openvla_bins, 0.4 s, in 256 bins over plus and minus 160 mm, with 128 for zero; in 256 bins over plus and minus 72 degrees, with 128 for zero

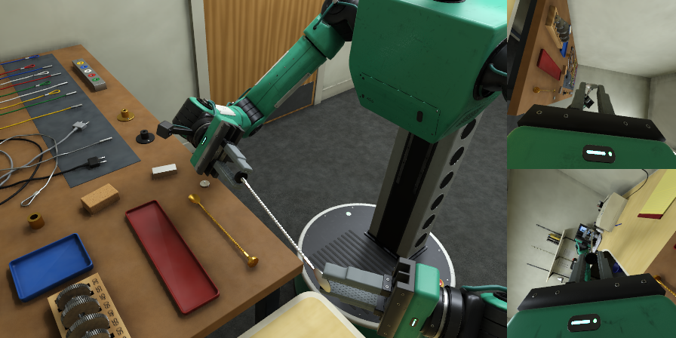R -24 11 680, 49 56 -67, -51 81 30, 23. L 103 148 516, -94 -22 26, 0 -77 -64, 23. Camera 651, 1 -77 -64

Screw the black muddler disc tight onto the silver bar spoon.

128 128 128 170 176 71 49 128 128 128 128 128 128 1
